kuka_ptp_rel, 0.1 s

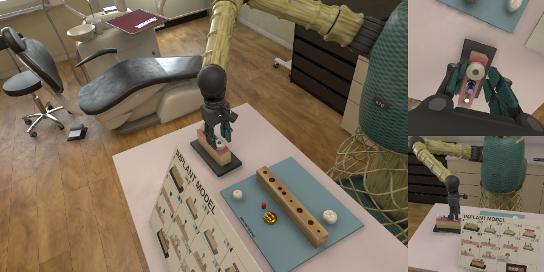R joints 119 39 60 104 -70 -75 -41, 736 -149 121, 0 -1 -100, 99 14 0, 46. Torso joints 584. Base. Camera 982 545 794, -20 -72 -66, -92 37 -12

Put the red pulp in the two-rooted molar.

PTP_REL {A1 0.04, A2 -0.08, A3 0.01, A4 0.01, A5 0.04, A6 -0.02, A7 0.07}
